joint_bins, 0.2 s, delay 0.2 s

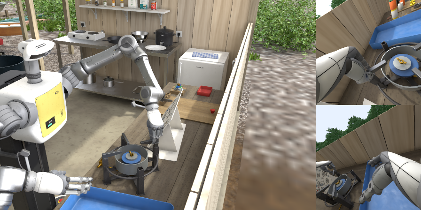R joints -37 76 29 122 -60 30 -154, 436 -356 251, 20 84 -50, 97 -24 0, 104, tips 9 -10 133, 25 113 135, 7 113 135, -11 113 131. L joints 114 50 -129 97 -29 14 148, 635 35 191, -2 -5 -100, -60 80 -3, 0, tips 17 -40 134, 17 -61 136, 7 -49 68, -11 -47 60. Torso joints 714. Base. Camera 882 -1023 933, -19 87 -45, 97 22 3

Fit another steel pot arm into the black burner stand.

128 128 128 128 128 128 128 254 128 128 128 128 128 128 128 128 128 128 128 128 127 127 128 128 128 127 128 0 129 128 128 128 128 128 128 128 128 128 128 128 128 128 128 128
